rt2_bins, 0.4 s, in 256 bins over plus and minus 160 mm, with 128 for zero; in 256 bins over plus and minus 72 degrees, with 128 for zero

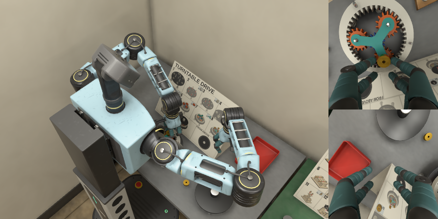R 363 -296 151, 0 0 -100, -71 70 0, 46, tips 19 -31 131, 19 31 131, -19 31 131, -19 -31 131. L 281 -52 108, 0 0 -100, 42 91 0, 28, tips 19 22 131, 19 -22 131, -19 -20 130, -19 20 130. Base. Camera -288 -620 1310, 42 45 -79, 70 -71 -4

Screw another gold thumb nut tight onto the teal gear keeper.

0 128 128 128 128 128 128 150 128 128 128 128 128 128 128 128 128 128 128 128 126 139 128 128 128 212 193 128 128 128 128 128 128 128 128 128 128 128 128 128 128 128
